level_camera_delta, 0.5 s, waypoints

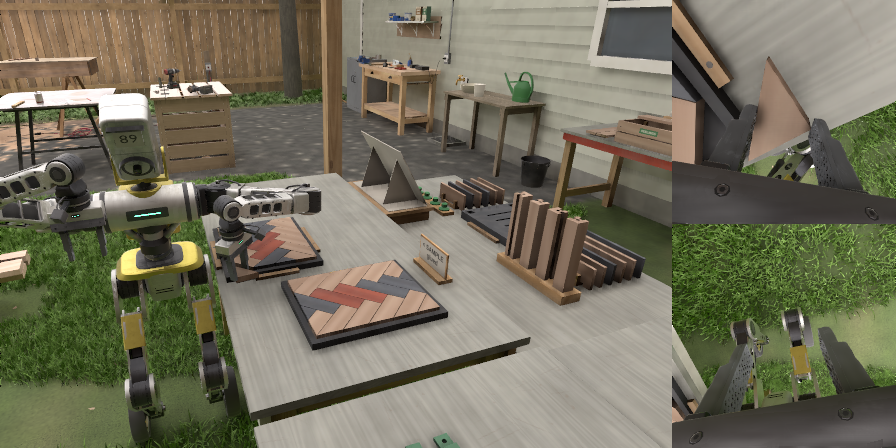R -600 512 983, 0 100 1, -94 0 -35, 59. L -288 678 1179, 4 99 10, -41 11 -90, 47. Base. Camera 749, 0 41 91, 100 1 0

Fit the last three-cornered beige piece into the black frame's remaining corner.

R499499503500500500500 L499499502500500500490 B407500497
